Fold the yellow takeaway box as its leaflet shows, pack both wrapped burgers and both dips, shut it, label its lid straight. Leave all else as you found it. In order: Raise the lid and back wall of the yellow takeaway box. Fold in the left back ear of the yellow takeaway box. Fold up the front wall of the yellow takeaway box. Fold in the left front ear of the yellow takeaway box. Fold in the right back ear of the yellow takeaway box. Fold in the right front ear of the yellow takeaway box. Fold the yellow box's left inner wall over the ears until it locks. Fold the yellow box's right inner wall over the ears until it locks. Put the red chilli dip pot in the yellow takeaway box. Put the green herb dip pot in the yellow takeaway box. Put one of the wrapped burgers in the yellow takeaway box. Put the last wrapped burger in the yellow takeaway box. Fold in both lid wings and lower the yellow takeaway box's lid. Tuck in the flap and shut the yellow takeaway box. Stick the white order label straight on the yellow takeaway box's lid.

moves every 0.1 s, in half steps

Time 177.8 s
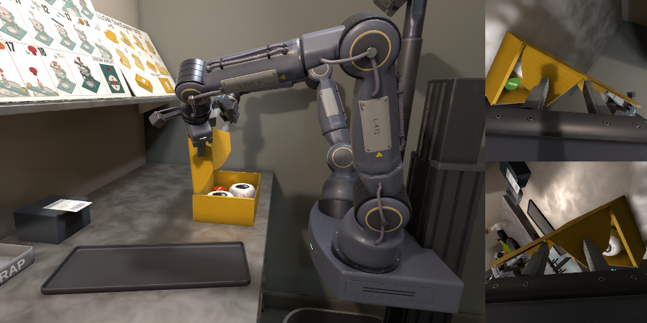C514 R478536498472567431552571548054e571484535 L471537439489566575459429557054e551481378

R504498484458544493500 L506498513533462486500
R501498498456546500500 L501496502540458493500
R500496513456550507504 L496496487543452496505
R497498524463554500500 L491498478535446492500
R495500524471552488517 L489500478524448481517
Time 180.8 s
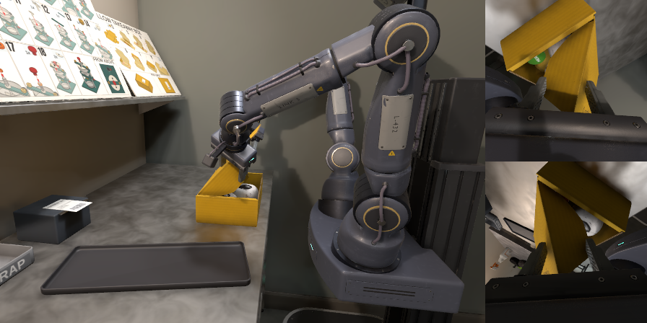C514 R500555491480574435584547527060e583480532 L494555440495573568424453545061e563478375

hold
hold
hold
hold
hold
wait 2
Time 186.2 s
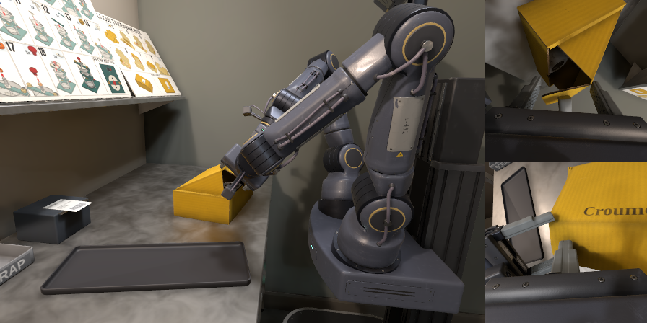C514 R499555445445578471507539592000e571479522 L495558441474547585426434513077e566479372

R513502500499500498500 L502500493487516504500
R517498501500500494500 L501498489477526498500
R519492501500500492500 L504494484466532491500
R518492499499500490500 L508488483459530481500
R518498497499500490500 L511486482458524477500
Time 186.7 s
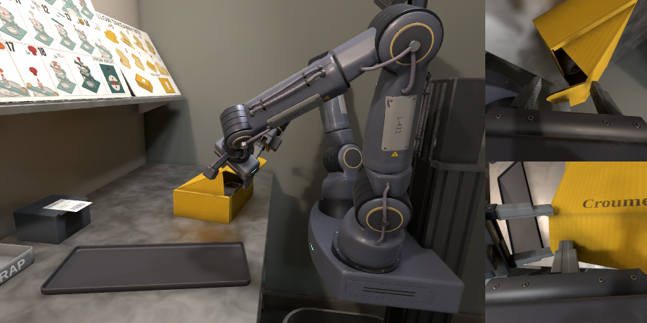C514 R503554444450581471510539592000e572479523 L496557437498569572429449548077e563479374

L509490487472514483500
L505496494488506493500
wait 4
R502500501
R501500502
hold
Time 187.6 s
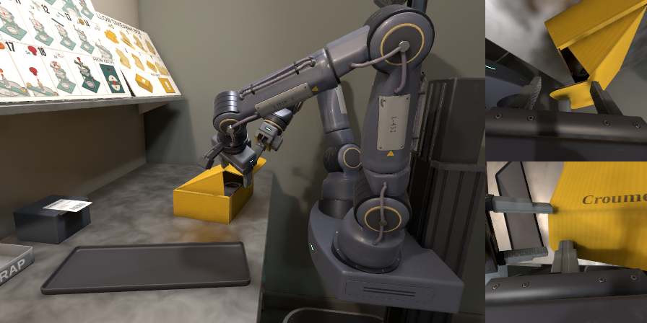C514 R504555444451582471510539592000e572479523 L497556436505575565429457555077e561479375

hold
R487494512
R473488522 L498494499499496496533
R465488529 L477466492495482476500
R465492531 L452442487488466453500
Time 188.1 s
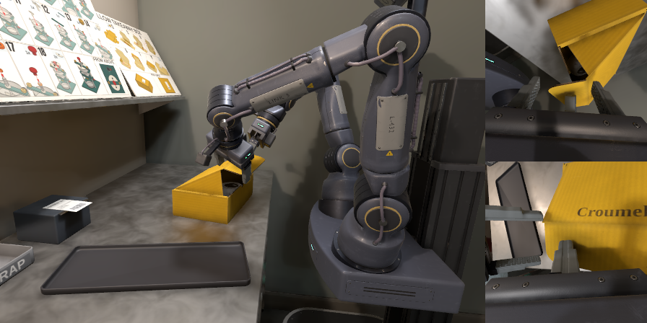C514 R498553448451582470510539591000e572479525 L494552435508576564420467550088e560479376

R478496523 L437454500485458440500
L435482521485456436500
R501498502 L434508538486456437500
L433522549486456437500
L433528555486456437500
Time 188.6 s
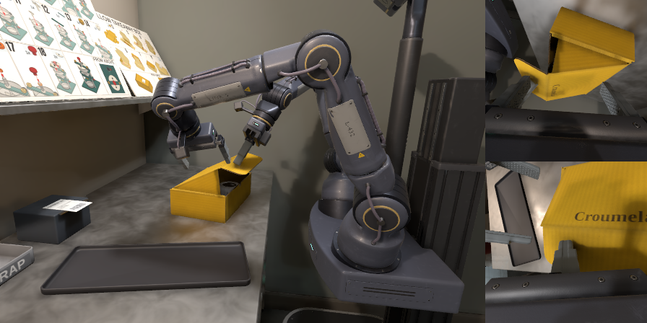C514 R496552451451582471510539592000e572480526 L475551442528574561404526513110e536485388

L435530554485456440500
L436528552485456440500
L440532551487458441500
L462540540491472463500
L486548529495486483500
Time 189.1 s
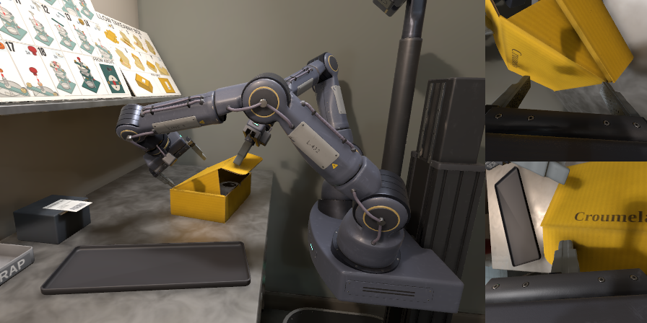C514 R496552451452582471510539592000e572479526 L461560455541566564427565480110e513504402

L504544515499494496500
R503498497 L514548511
R508492485 L514548511
R515482473
R518470468
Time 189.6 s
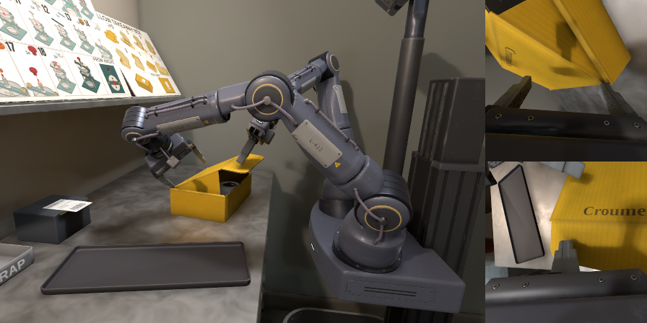C514 R499550446451582471510539592000e571479525 L461561455536567565424562478107e514503402

R491508513 L498500501500500500500
hold
L499502502
L506502500503502495497
R504498499
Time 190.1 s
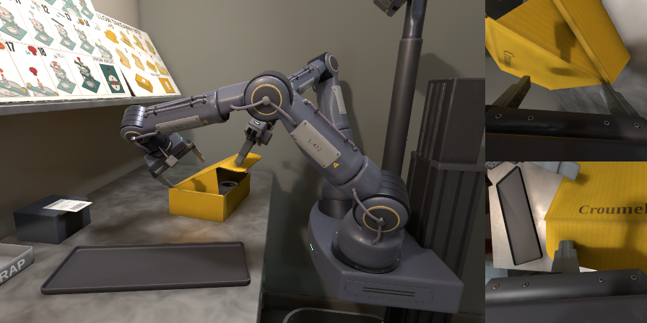C514 R497552449451582471511539592000e572479525 L460561456535567565424561478110e514503402

hold
L504500501
L504498501
L502496501499502498504
L493496506501504496500
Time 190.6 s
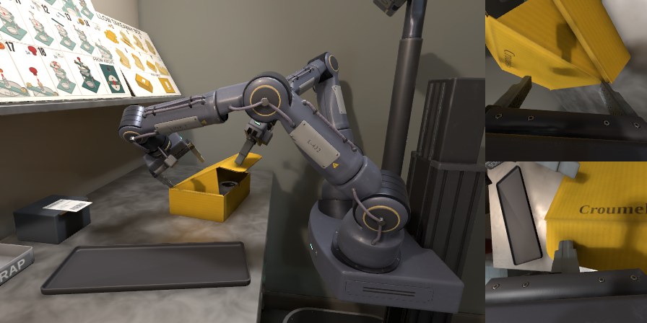C514 R497552449451582471510539592000e572479525 L460561456537567565425562478106e513503402

L485500513501506496500
L488516516503506495500
L501528516503506495500
L510530512
L514520504
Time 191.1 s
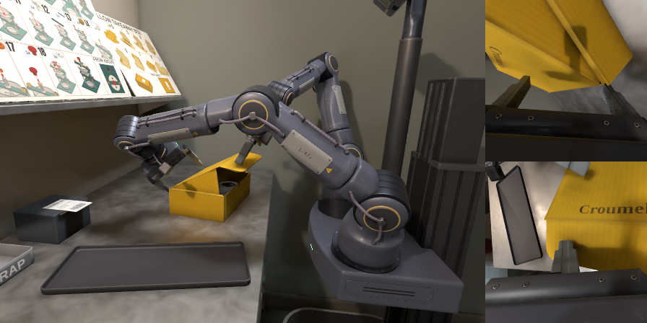C514 R497552449451582471510539592000e572479525 L459566459542564564426565483110e508510405

L510510499
hold
hold
hold
R495476483
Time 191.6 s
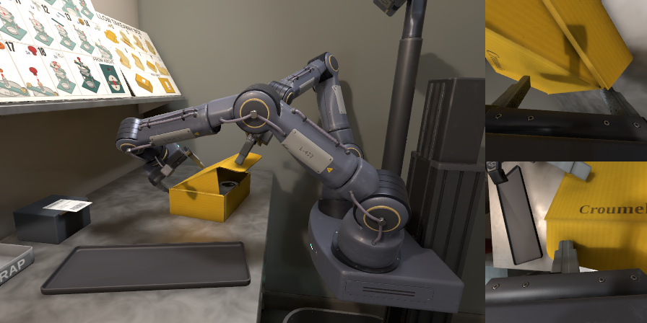C514 R497551449451582471511539592000e572479525 L459567459542565564426565483110e509509405

R488460466500504500500
R488484466500522500500
R492526479500538500500
R500552487499530502500
R505558494
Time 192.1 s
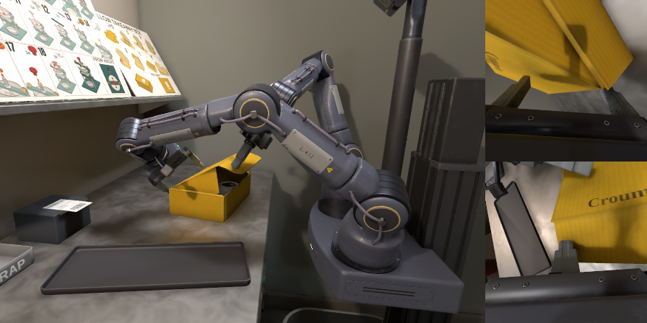C514 R495554443446582480528539588000e565479518 L459567459542565564426565483110e509509405

R491550505
R472534510501500504500
R459522516504500507500
R459512516505500509500
R468504513502500508500
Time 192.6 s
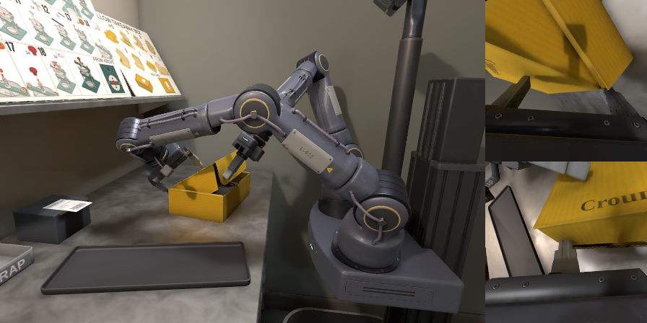C514 R488561445443580481526539588000e561480515 L459567459541565564426565483110e509509405

R479500508502500506500
hold
R497496503
hold
hold
R502502499 L507500496501508504500
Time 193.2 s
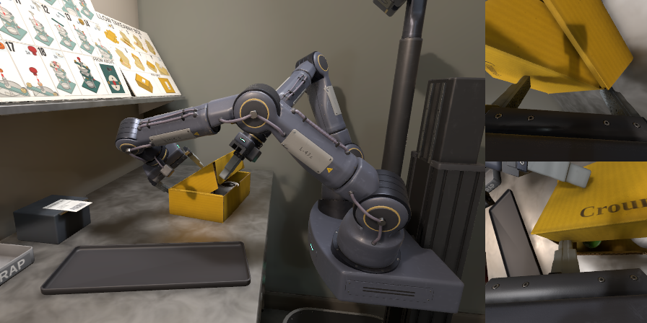C514 R487561445442579482525539589000e560480515 L459567459541565564426565483110e509509405

R505508494 L510504491507514510500
R507512494 L509506489508516514500
R508512498 L509508489509516516500
R510514499 L509508489509518516500
R512510499 L509510487509518516500
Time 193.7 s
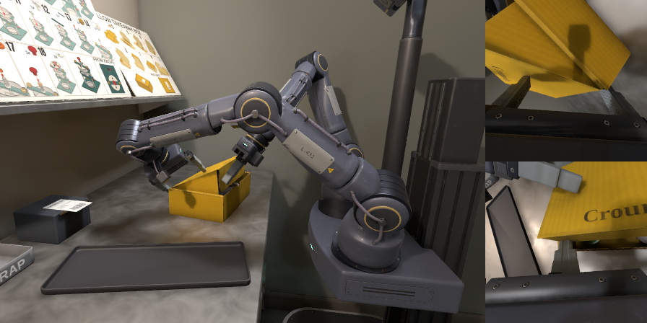C514 R489564444442579482525539589000e559480513 L460568457542564564418557496110e509509403

R515500500 L509510487509518518500
R521488506 L509512487511518518500
R537472527 L508514485512520521500
R550458550 L508514485513522523500
R551452575 L508512485513524523500
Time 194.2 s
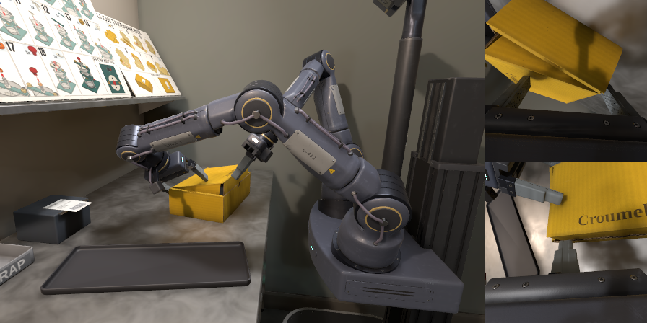C514 R497560449441579482525539589000e569478519 L462570454543564564411541519110e509508399

R543452592 L506514486513524523500
R532462601 L505514488512520521500
R524472595500500500500 L504510491511516516500
R514484563 L502508493505510511500
R504494522
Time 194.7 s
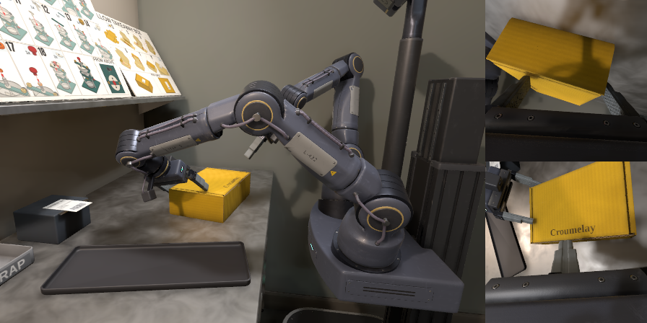C514 R504552472441579481525540588000e596479529 L463573451543564563410524537110e509509396

L502502499
L502502499500500500500
hold
hold
hold
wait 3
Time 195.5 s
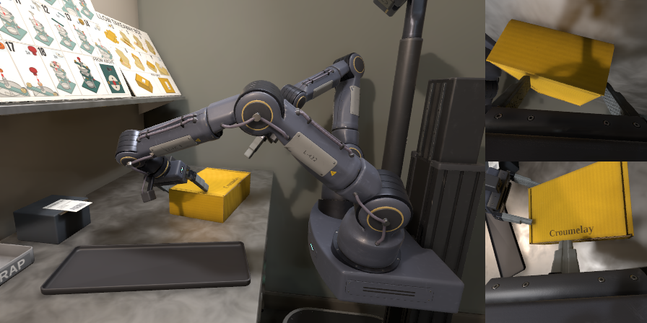C514 R504552472441579482525539589000e596479529 L463573451543564563410524537110e509509396

R485502513494498495500 L489472482
R468506526490494488500 L474446462500500506500
R458508533487492485500 L454454443500496529500
R458506533487492485500 L440482430500494556460
R460506535488492487500 L431500422500492573460
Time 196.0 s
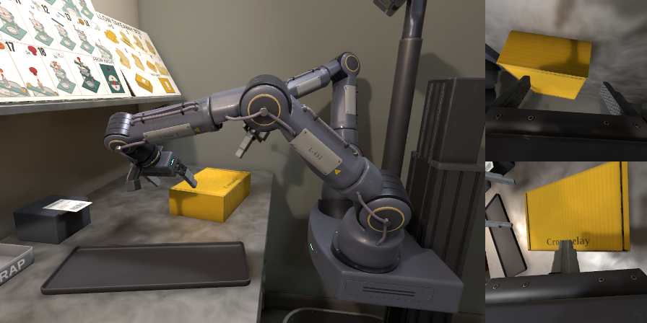C514 R496553478451582472525544586000e591478528 L453565440527572564406505535110e513504391

R460506535488492487500 L428506419500490579460
R458506535486492487500 L425506422499490582500
R460506535488492487500 L424506433496488578460
R460504535488492487500 L422508446490478572460
R460504533487492485500 L421510457485464563460
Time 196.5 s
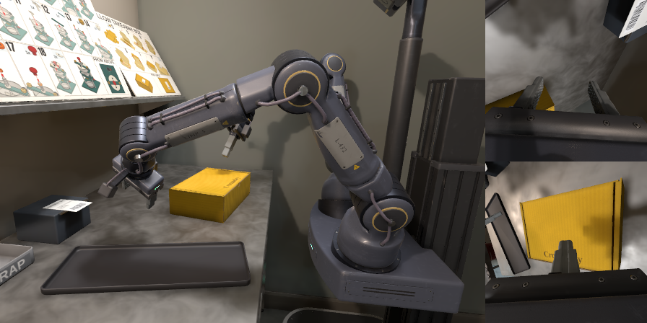C514 R485555487464584459525551582000e578480530 L433568421467572561422443526070e525495379

R460506535487492485500 L423510471481450556500
R462506534488494487500 L421512479478440552500
R475504522491496492500 L423512487475438551500
L432510489478442546500
R502498499 L461506495488464531500e466522520
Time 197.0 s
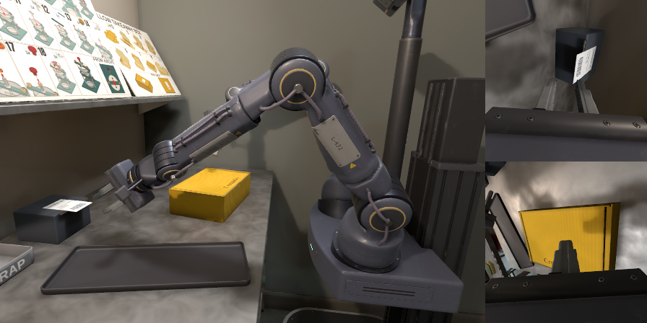C514 R477556494474583450526556579000e567484533 L413571415417552518448415508030e523495384

L488500501495486512500e482514503
Le494506500
hold
hold
L482504503501500502496
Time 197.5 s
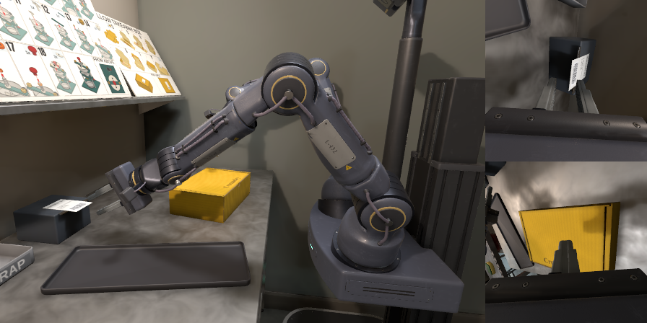C514 R477556494473583451526555579000e567484533 L411571415413548512452412507030e521497384

L464508506
L458512506500502500500
L466508506
L482504503502500499496
L496500501502500499496
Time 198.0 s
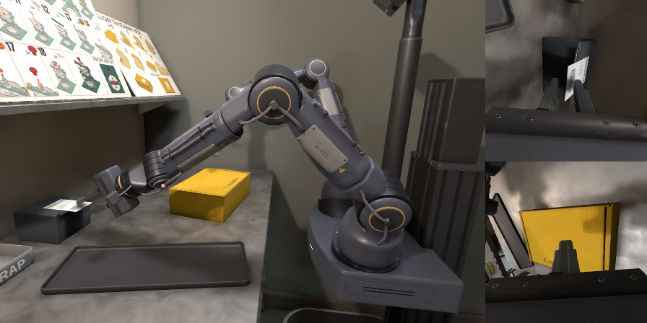C514 R477556494473583451526555579000e567484533 L403574416413548512452412507024e515502388

L502496499500500500496
L502498499500500500496
L502498499501500502496
L502498499500500500496
L502498499500500500496
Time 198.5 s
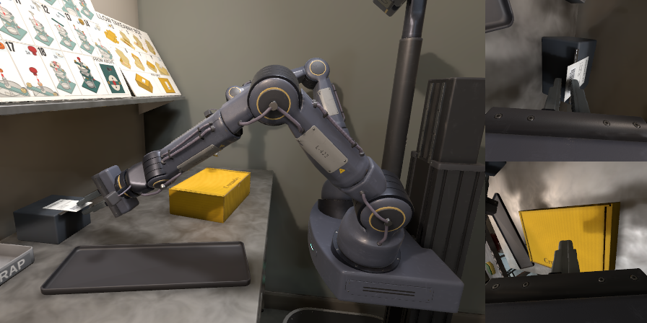C514 R477556494473583451526555579000e567484533 L402574416413548512452412507014e515502388

L502498501500500500496
L502500499500500500497
L502498499
L502500499500500500497
hold
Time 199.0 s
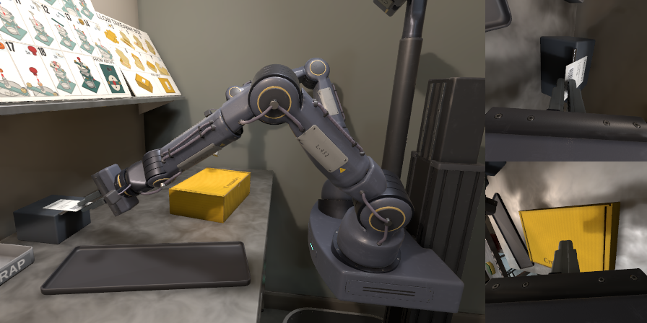C514 R477556494473583451526555579000e567484533 L402572416413547512453412507004e516501388

hold
L502510499
L502502499
L502490499
L504474499
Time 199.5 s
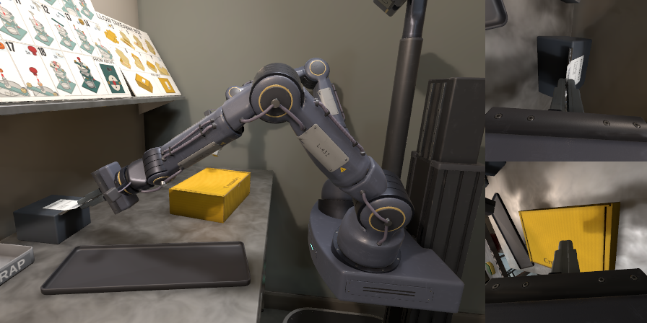C514 R477556494473583451526555579000e567484533 L402571416413547512453412507002e516501389

L508462498
L513446496
L513440496
L510462497
hold
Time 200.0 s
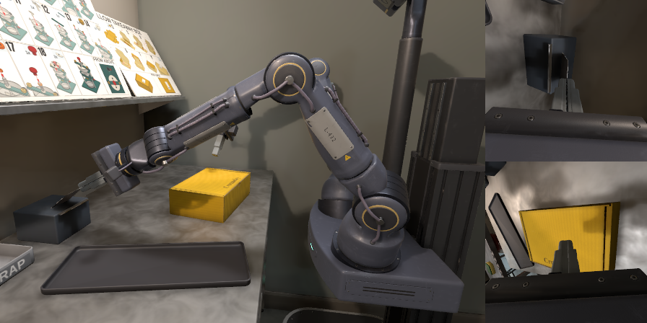C514 R477556494473583451526555579000e567484533 L404560416413548513453412507000e523493397

L501498498
hold
L502498499
hold
hold
L501500498
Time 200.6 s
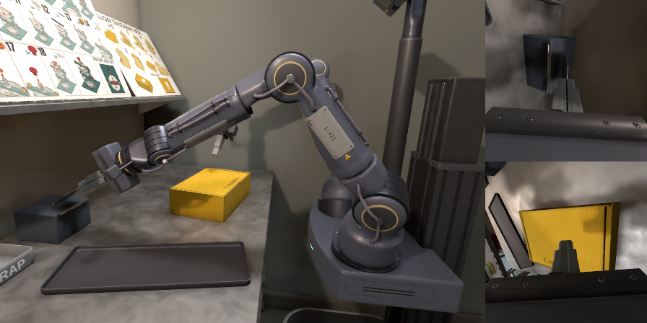C514 R477556494473583451526555579000e567484533 L404559416413548512452412507000e523493398

L503500497
L503500497
hold
hold
L536490523500508500500
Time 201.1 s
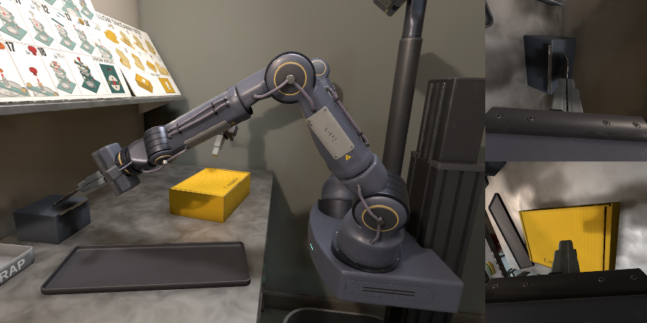C514 R477556494473583451526555579000e567484533 L405560416413548513452412507000e523493397

L572480546500518500500
L593474556500518500500
L596482557500514500500
L601490566500510500500
L606496571500506500500
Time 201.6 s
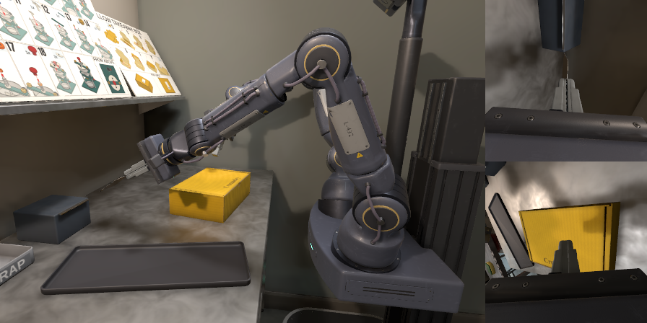C514 R477556494473583451526555579000e567484533 L430555432416548524454412513000e536485388

L609498574500504500500
L608500571
L608500569500502500500
L608500571
L609498572500502500500
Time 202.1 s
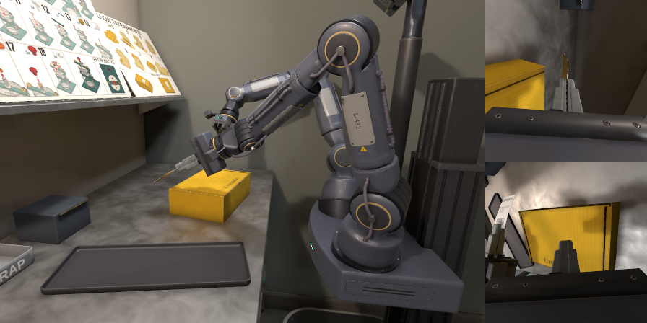C514 R477556494473583451526555579000e567484533 L458556451416548526454412514000e548479390

L609500572
L601502568500502500500
L593504569
L571512565
L543518554500502500500
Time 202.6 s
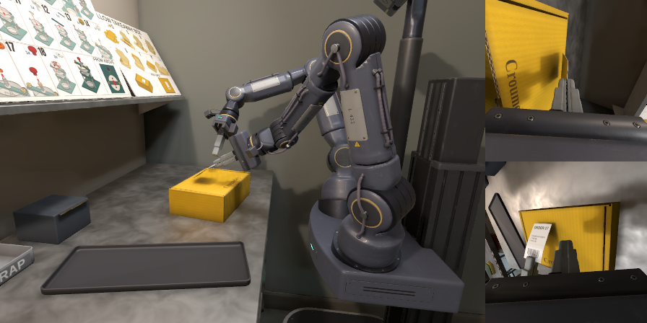C514 R477556494473583451526555579000e567484533 L481557468416548526455412515000e552477397

L522522533
R500500494 L512522511
R493502469 L508524498
R483506442 L509526495
R477508428e462508490 L511526495
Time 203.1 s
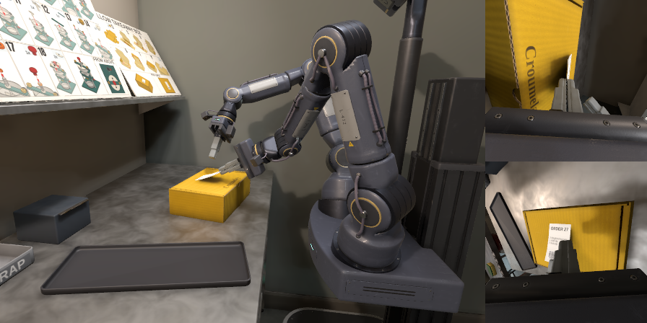C514 R474557486474583451526555579000e564484532 L484564471416548527455412515000e549478404

R479510429 L511522495
R483516442 L511518495
R490526457 L507516496
R494534473 L506510498
R497538482
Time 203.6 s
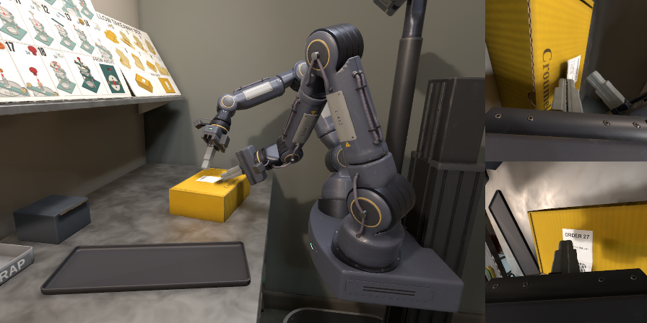C514 R471564474474583451526555579000e555487529 L485568470416548527455412515000e546479407

R500524492
hold
R502498499
hold
L502498499
hold
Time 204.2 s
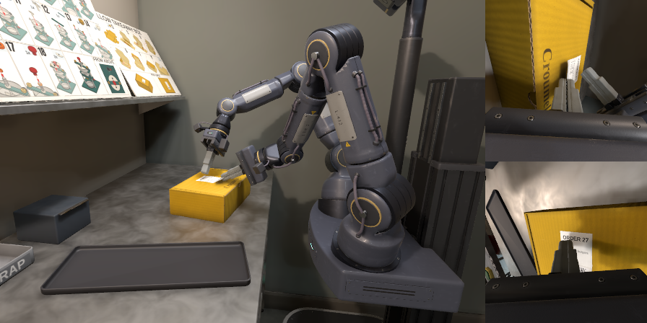C514 R470566473473583451526555579000e553487529 L486568470416548527455412515000e546479407

R502504499
R502514499
R502520499
R502518499
R502510499 L502498499502500499513
